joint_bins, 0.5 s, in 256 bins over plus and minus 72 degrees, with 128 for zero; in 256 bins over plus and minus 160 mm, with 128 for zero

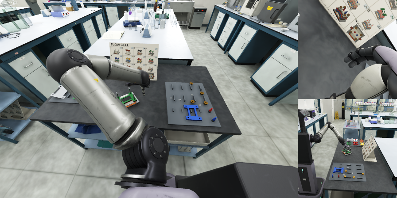R joints 130 22 -82 122 113 -31 -77, 120 -582 119, -3 0 -100, -6 -100 0, 65, tips 12 0 105, 20 78 105, 5 78 105, -8 34 55. Torso joints 714. Base. Head -86 49. Camera 56 -80 604, 5 -66 -75, -100 -7 0

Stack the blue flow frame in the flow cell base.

129 141 118 129 124 136 149 206 128 128 128 128 128 128 128 128 128 128 128 128 128 128 128 128 128 128
